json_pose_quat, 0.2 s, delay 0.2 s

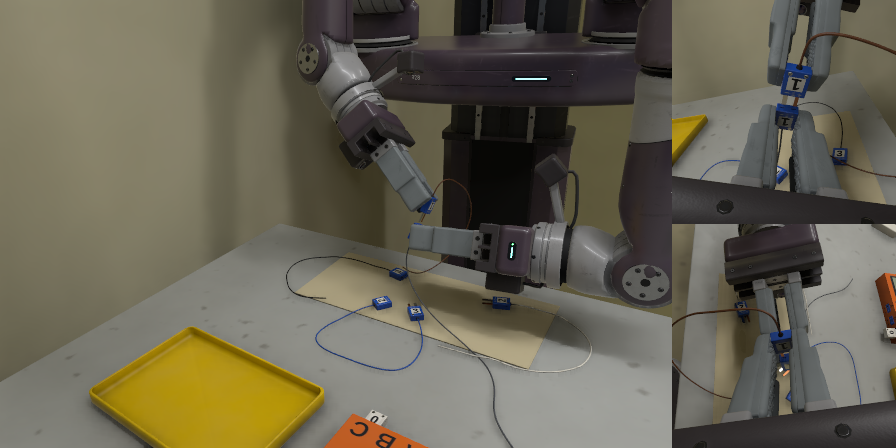R 379 -15 132, 34 68 -65, 91 -7 41, 15. L 399 -3 90, -4 -100 -4, -91 6 -41, 15. Camera 924 159 356, -81 -43 -41, -44 89 -6
{"right": {"position": [0.379, -0.015, 0.132], "rotation": [0.111, -0.611, -0.672, -0.402], "gripper": 0.015}, "left": {"position": [0.399, -0.003, 0.090], "rotation": [0.388, 0.379, -0.615, 0.572], "gripper": 0.015}}

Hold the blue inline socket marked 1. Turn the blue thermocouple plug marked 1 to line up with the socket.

{"right": {"position": [0.381, -0.017, 0.128], "rotation": [0.110, -0.607, -0.675, -0.405], "gripper": 0.000}, "left": {"gripper": 0.000}}
